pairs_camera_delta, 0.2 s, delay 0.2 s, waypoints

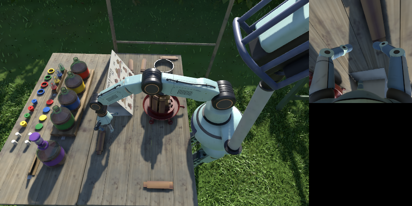R -296 163 1248, 8 67 74, -62 -54 56, 108, tips 0 -31 146, 37 21 147, -98 57 127. Base. Camera 1165, 3 -61 -79

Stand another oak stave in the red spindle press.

position x=-49 y=+16 z=+27 rotation rx=+4.5 ry=-16.5 rz=-7.5 grip=-1 thumb thumb_x=+0 thumb_y=+0 thumb_z=+0 index index_x=-1 index_y=+0 index_z=+0 middle middle_x=+0 middle_y=+0 middle_z=+0 | base forward=-1 left=+0 turn_left=+0.0
